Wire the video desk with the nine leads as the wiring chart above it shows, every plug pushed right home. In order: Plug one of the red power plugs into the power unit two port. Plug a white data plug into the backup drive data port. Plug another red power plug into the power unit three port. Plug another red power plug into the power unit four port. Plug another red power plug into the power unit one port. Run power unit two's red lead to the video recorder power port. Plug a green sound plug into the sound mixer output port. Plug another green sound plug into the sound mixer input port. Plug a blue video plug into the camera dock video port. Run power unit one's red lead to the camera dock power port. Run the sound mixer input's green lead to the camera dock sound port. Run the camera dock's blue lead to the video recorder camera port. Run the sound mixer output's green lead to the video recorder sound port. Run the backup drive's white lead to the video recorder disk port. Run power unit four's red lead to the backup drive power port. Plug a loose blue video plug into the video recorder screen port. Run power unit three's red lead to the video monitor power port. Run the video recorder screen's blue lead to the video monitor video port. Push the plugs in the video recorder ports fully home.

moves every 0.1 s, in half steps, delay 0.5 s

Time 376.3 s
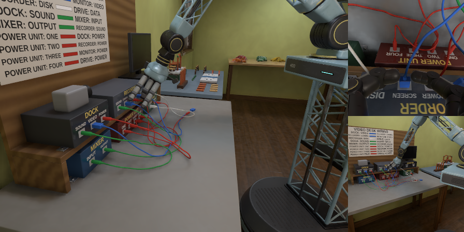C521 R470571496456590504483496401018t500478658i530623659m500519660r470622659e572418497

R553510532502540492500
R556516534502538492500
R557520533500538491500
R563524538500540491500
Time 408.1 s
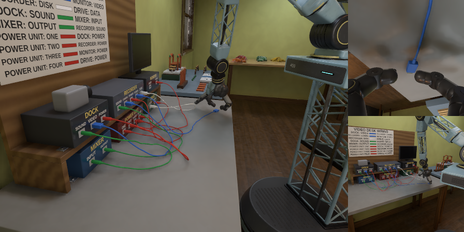C521 R567598548517592536422490562029t500473657i530625656m500525660r470625657e567425488

R501526498
R500512500t500501501m500499500
R499512502t500503502m500495500
R497512501t500502503
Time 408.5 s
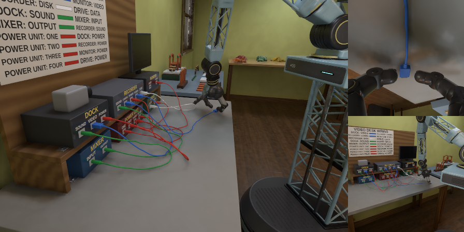C521 R563603551522592534430490571029t500473657i530625656m500525660r470625657e564429495

Rm500495500
Rt500501503m500495500
R495512504t500501503m500495500
Rm500495500
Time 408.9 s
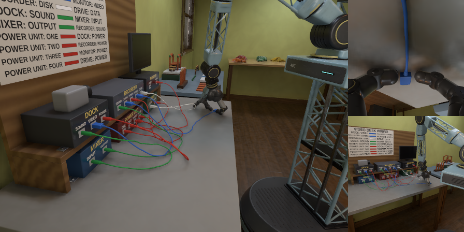C521 R564605551522592533431491571025t500475655i530625656m500524660r470625657e562432495

Rt500498503m500500501
Rt500504500i500496503m500490494r500498501
Rt500511496i500493506m500479487r500495504
Rt500517493i500493506m500472480r500493506
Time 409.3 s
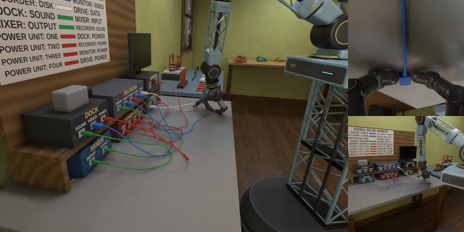C521 R564605551522592533430491571017t500477655i530625656m500518660r470625657e562431496

Rt500516493i500492506m500473482r500492506
Rt500518493i500492506m500472482r500492506
Ri500492506m500472481r500492506
Ri500492506r500492505
Rr500492505
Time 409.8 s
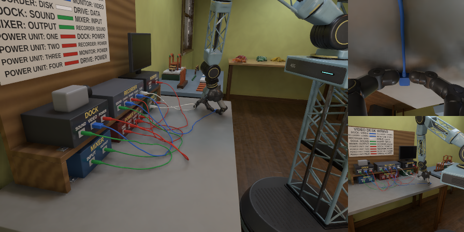C521 R564605551522592533430491571015t500477655i530621660m500515659r470621660e562432496

Ri500492506r500492505
Rr500492505
hold
R498506503
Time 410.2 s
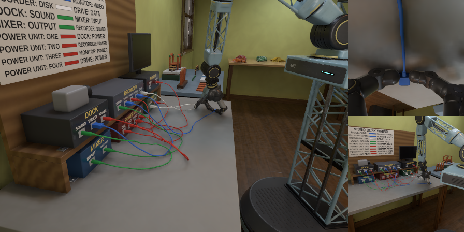C521 R563605551522592533431490571014t500477655i530618662m500515659r470613667e562432495

R498498503
R499486502t500518491i500492505m500472480
R502474501i500492505
R501458498t500516491i500492505m500473481
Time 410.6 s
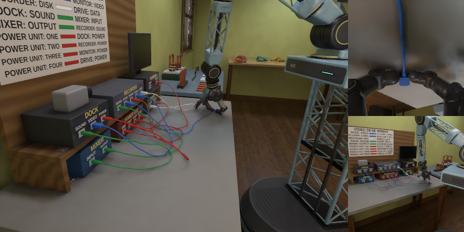C521 R563605551521592534431490571014t500477655i530617664m500515659r470603673e562432494

R500452500t500513493i500492505m500477486r500498501
R500466500t500510495i500492505m500482490r500496502
Rt500507496i500491504m500486492r500497501
Ri500494503r500499500
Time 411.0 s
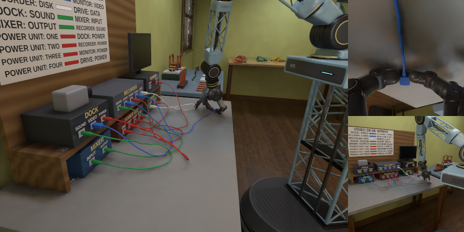C521 R563603551521592534431490571014t500478657i530610668m500515660r470599675e564429494

hold
Ri500497501r500499500
R500496500
R501480498498494499500
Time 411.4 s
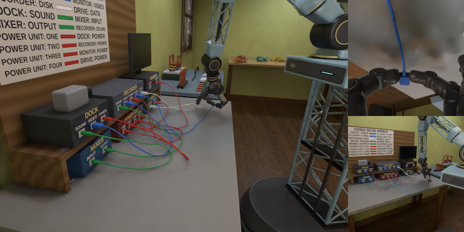C521 R563596551521592534431490571014t500478657i530602673m500515660r470598676e568423495

R502460497498486499500
R503446495500476500500
R505444491501466498500i500501500
R504448489499462497500t500509496m500485491
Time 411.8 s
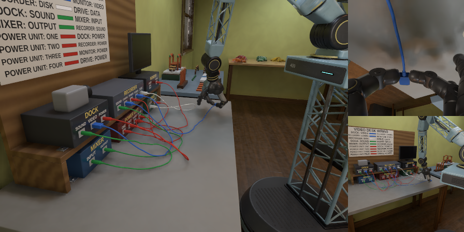C521 R563596551522592534431490571014t500478657i530595677m500515660r470595676e568423495

R503454486499462497500t500510494m500482489
R502460488499462497500t500512493m500479487e541462480
R499462486499462497500t500514492m500477485e539466481
R495464488499462497500t500516491m500474482e535468479
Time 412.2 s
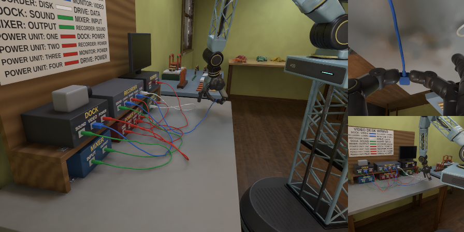C521 R563587550517592536422491562014t500478657i530594677m500515660r470595676e576413491

R491466488501462498500t500518490m500472480e533472478
R487470486501462498500t500518489e531476481
R484472488501462498500t500520489m500469479
R476472489501462498500
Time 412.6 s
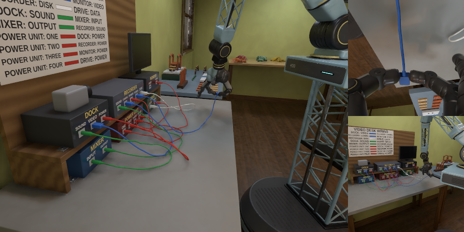C521 R564577547508592538407493537014t500478657i530595677m500515660r470595676e585405487

R469474489501462498500
R459476491499464497500
R451478493499464497500
R440480496501462498500
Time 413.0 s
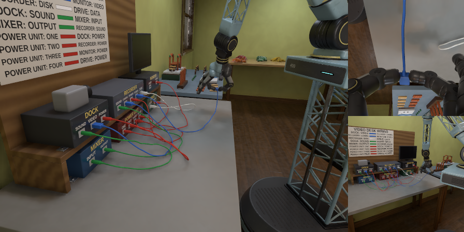C521 R562571545500592539401494513014t500478657i530595677m500515660r470595676e590400484

R434484495501462498500
R427488495501462498500
R424492500501462498500
R422496499500460500500
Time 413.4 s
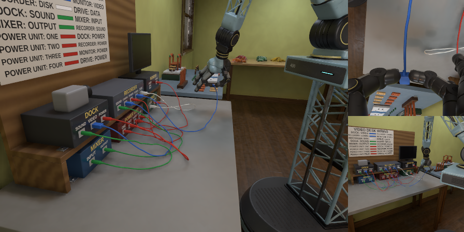C521 R555566543490592538401496485013t500478658i530595677m500515661r470595676e595396483

R420498498500460500500
R424502500500462500500
R430506502500462500500
R436510500502462501500
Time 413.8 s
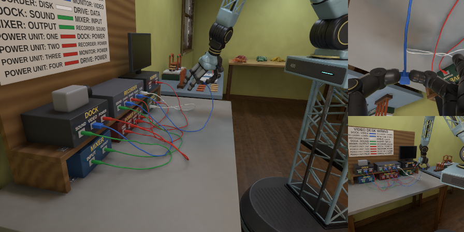C521 R541562542482592535409498458013t500478658i530595677m500515661r470595676e597394490

R441512499502462501500
R444514498500462500500
R445512503500462500500
R447514504502460501500
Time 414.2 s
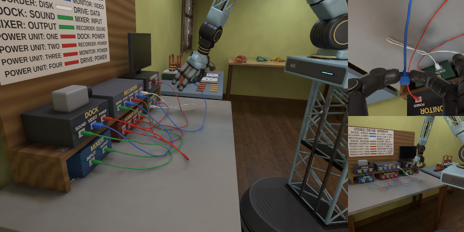C521 R523562542474592528427500431013t500478658i530595677m500515661r470595676e593397504

R443516502502460501500
R438520504502462501500e487540592
R433518512500466500500e487546592
R432514514499476502500e485544570
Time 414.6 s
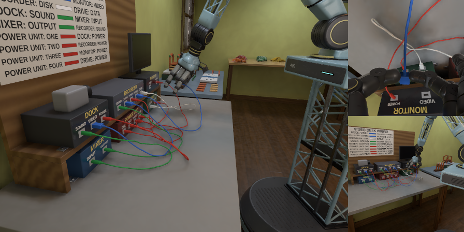C521 R510565541468592521449502414013t500479658i530595677m500515661r470595676e589402516

R441508510e486536545
R467504506499496502500e491520520
Rt500518489i500499500m500471480r500499500e497506505
Rt500515491i500498501m500476484r500497501
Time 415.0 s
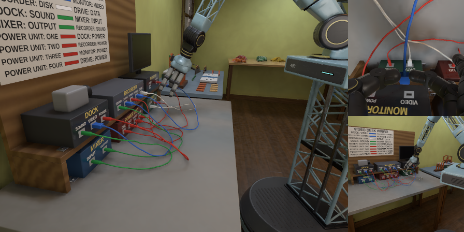C521 R499568541464592514473504404013t500479658i530595677m500515661r470595676e587407529

Rt500512494i500496502m500481489r500495502
Rt500510495i500497501m500484491r500497501
R495498501i500499500r500501500
R481496505499500502500t500510494i500502499
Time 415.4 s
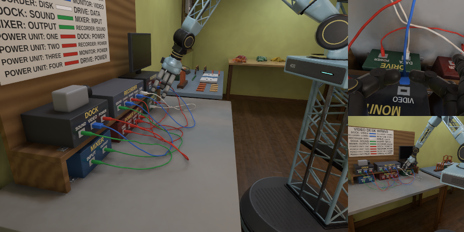C521 R488571544463592509484503401013t500479658i530595677m500515661r470595676e584415540

R471498506
R472500509497498501500
R478500506i500502499r500501499
R483496506499500502500
